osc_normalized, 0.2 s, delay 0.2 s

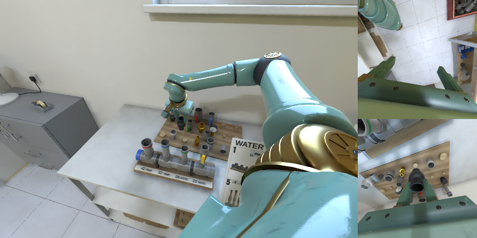R 454 -438 210, 9 -25 -96, 94 35 0, 30. L 213 580 529, 0 0 -100, 0 100 0, 110. Base. Head -46 40. Camera 107 -61 642, 53 -55 -64, -72 -70 0

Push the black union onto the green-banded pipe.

[-0.184, 0.171, 0.144, -0.002, 0.002, -0.138, 0.63, 0.000, 0.000, 0.000, 0.000, 0.000, 0.000, -1.00, 0.000, 0.000, 0.000, 0.000, 0.000]
